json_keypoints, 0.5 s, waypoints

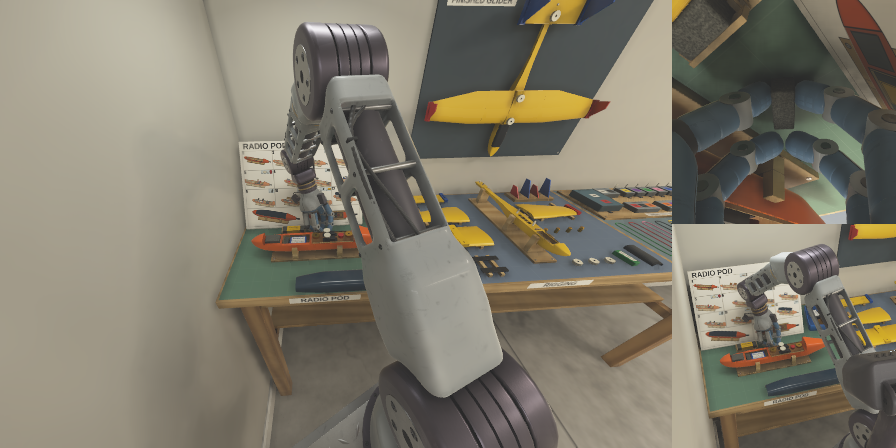R 836 -121 881, -30 -16 -94, 45 -89 0, 12, tips 19 -14 146, 18 14 146, -18 8 144, -18 -8 144. Base. Head -30 38. Camera 296 146 1368, 68 -40 -61, -51 -86 0
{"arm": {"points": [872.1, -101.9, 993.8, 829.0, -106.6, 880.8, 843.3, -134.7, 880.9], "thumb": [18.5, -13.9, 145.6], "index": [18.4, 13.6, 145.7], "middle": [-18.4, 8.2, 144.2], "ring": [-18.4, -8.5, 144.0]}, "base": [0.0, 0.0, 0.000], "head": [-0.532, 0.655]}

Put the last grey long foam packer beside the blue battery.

{"arm": {"points": [863.4, -84.3, 1050.8, 821.9, -91.6, 938.0, 829.4, -110.2, 938.2], "thumb": [18.5, -11.7, 144.6], "index": [18.4, 9.7, 144.8], "middle": [-18.4, 8.3, 145.3], "ring": [-18.4, -7.4, 144.4]}, "base": [0.1, 0.1, 0.000]}
